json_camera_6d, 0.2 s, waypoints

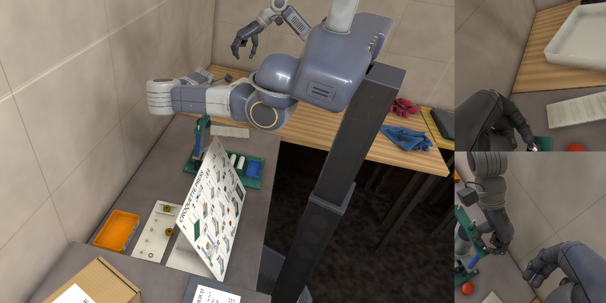R 71 -399 1296, -10 77 63, -97 7 -25, 42, tips 15 18 125, 24 76 125, 7 75 125, -10 41 66, -22 39 59. L -83 -183 1340, 10 73 68, 29 63 -72, 6, tips 18 -28 106, 19 -54 108, 7 -44 66, -10 -42 58, -22 -41 53. Base. Camera 1744, 10 -77 -63
{"right": {"position": [0.071, -0.399, 1.296], "rotation": [0.234, 0.633, -0.738, -0.967, 0.070, -0.246], "gripper": 0.042, "thumb": [0.015, 0.018, 0.125], "index": [0.024, 0.076, 0.125], "middle": [0.007, 0.075, 0.125], "ring": [-0.010, 0.041, 0.066], "little": [-0.022, 0.039, 0.059]}, "left": {"position": [-0.083, -0.183, 1.340], "rotation": [0.953, -0.269, 0.143, 0.286, 0.629, -0.723], "gripper": 0.006, "thumb": [0.018, -0.028, 0.106], "index": [0.019, -0.054, 0.108], "middle": [0.007, -0.044, 0.066], "ring": [-0.010, -0.042, 0.058], "little": [-0.022, -0.041, 0.053]}, "base": [0.000, 0.000, 0.000]}

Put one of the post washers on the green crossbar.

{"right": {"position": [0.071, -0.399, 1.296], "rotation": [0.234, 0.634, -0.737, -0.967, 0.071, -0.246], "gripper": 0.043, "thumb": [0.015, 0.018, 0.125], "index": [0.024, 0.076, 0.126], "middle": [0.007, 0.075, 0.125], "ring": [-0.010, 0.040, 0.065], "little": [-0.021, 0.039, 0.059]}, "left": {"position": [-0.083, -0.179, 1.343], "rotation": [0.953, -0.268, 0.142, 0.285, 0.629, -0.723], "gripper": 0.004, "thumb": [0.018, -0.029, 0.105], "index": [0.020, -0.051, 0.106], "middle": [0.007, -0.044, 0.066], "ring": [-0.010, -0.042, 0.058], "little": [-0.022, -0.041, 0.053]}, "base": [0.000, 0.000, 0.000]}
